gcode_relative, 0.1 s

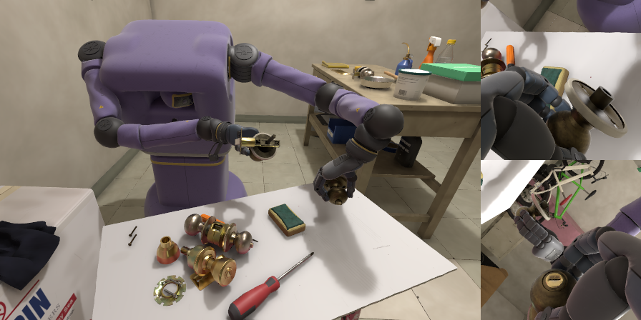R 533 302 181, 94 32 10, -32 95 -4, 39, tips 17 12 106, 26 67 107, 7 67 107. L 591 503 98, 9 23 -97, 15 96 24, 39, tips 16 -12 106, 26 -66 106, 7 -66 106. Camera 1088 278 461, -87 -3 -48, -4 100 1

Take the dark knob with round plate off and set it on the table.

T1 G91 G1 X0.0 Y0.0 Z0.0 A0.0 B0.0 C0.0 S25.0
T2 G91 G1 X-1.0 Y-0.1 Z0.2 A0.2 B0.3 C-0.6 S24.4
